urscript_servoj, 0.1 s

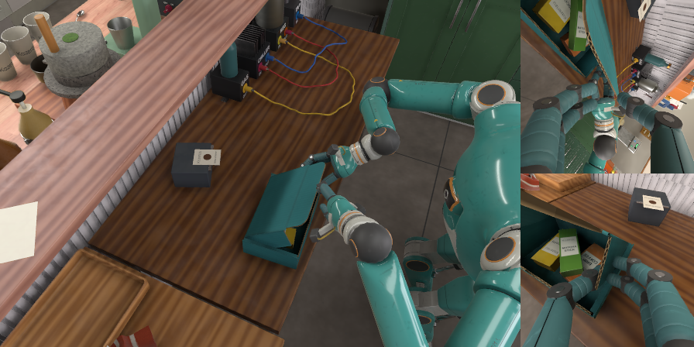R joints 90 41 -55 127 23 -91 151, 542 19 905, 78 29 -55, 42 -90 13, 1, tips 0 -8 146, 12 14 148, -12 6 145. L joints 60 81 -1 124 -75 63 13, 484 160 1028, 39 -72 -57, 54 -33 78, 25, tips 0 22 145, 12 -21 147, -12 -20 146. Torso joints 362. Base. Camera 500 705 1808, 15 -59 -79, -97 -25 0
servoj([1.5705, 0.7181, -0.9672, 2.2207, 0.4100, -1.5916, 2.6395]) # right
rq_move(252) # right
set_thumb([0.000, -0.008, 0.146]) # right
set_index([0.012, 0.014, 0.148]) # right
set_middle([-0.012, 0.006, 0.145]) # right
servoj([1.0518, 1.4176, -0.0208, 2.1697, -1.3036, 1.0993, 0.2349]) # left
rq_move(204) # left
set_thumb([0.000, 0.022, 0.145]) # left
set_index([0.012, -0.021, 0.147]) # left
set_middle([-0.012, -0.020, 0.146]) # left
set_torso([0.362])
set_base([0.000, 0.000, 0.0000])

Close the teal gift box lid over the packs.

servoj([1.5711, 0.7199, -0.9695, 2.2149, 0.4234, -1.5848, 2.6283]) # right
rq_move(255) # right
set_thumb([0.000, 0.001, 0.142]) # right
set_index([0.012, -0.004, 0.141]) # right
set_middle([-0.012, 0.005, 0.144]) # right
servoj([1.0212, 1.3712, 0.0029, 2.1190, -1.2388, 1.0682, 0.2688]) # left
rq_move(203) # left
